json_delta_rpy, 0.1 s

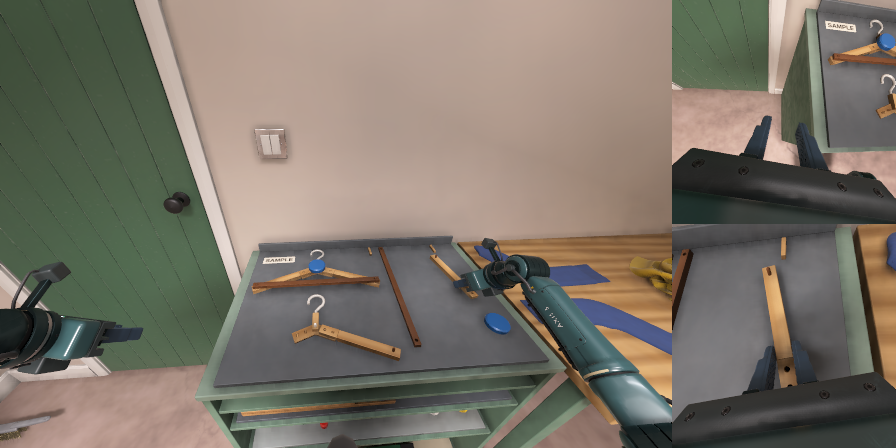R 619 -371 29, 58 17 -80, 30 -95 1, 23. L 360 402 151, 57 -6 -82, -10 -99 0, 35. Base. Camera 119 2 536, 85 2 -52, 2 -100 0

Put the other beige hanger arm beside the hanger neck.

{"right": {"grip": 0.00}}
